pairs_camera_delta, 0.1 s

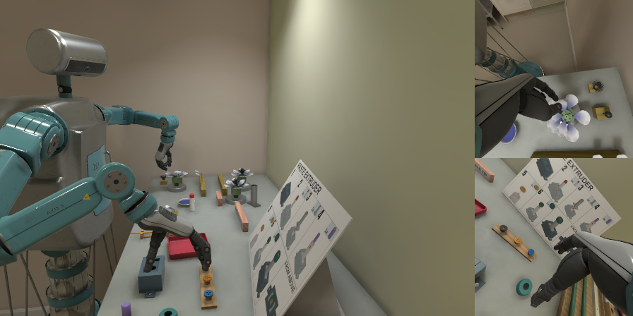R -128 225 641, -1 97 22, 99 -3 17, 96, tips 15 -12 123, 21 106 124, 4 106 125. L -325 34 1465, 32 65 69, 68 -66 31, 0, tips 20 -49 121, 21 -74 125, 5 -35 77. Base. Camera 1356, 1 -97 -22

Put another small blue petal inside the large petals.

R: position x=+0 y=+0 z=+0 | L: position x=+30 y=-8 z=+24 rotation rx=-2.8 ry=+9.0 rz=+0.2 thumb thumb_x=+0 thumb_y=+0 thumb_z=+0 index index_x=+0 index_y=+0 index_z=+1 middle middle_x=+0 middle_y=+0 middle_z=+0
